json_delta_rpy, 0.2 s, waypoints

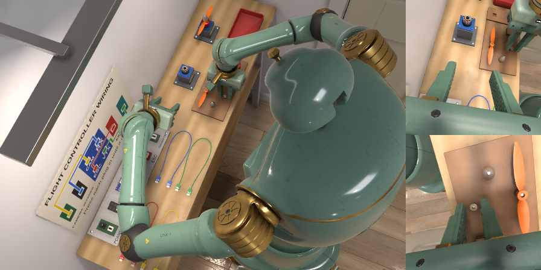R 387 -129 29, -7 20 -98, 96 26 -2, 22. L 468 45 162, 18 -68 -71, -97 -25 0, 50. Base. Camera -36 372 1427, 27 -23 -94, -79 -61 -7

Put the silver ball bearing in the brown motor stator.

{"right": {"position": {"x": 0.6, "y": -0.1, "z": 0.3}, "grip": 0.07}, "base": {"forward": 0.3, "left": 0.0, "turn_left": 0.0}}
